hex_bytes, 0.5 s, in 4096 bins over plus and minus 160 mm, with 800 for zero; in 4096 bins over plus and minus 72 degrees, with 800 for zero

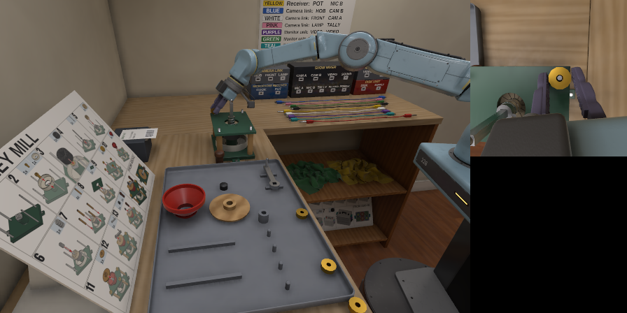R -64 331 890, -58 79 -20, -33 0 94, 29. Camera 451, 0 50 86, 100 0 0

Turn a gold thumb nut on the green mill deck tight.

81680981574D7FF8DEB54
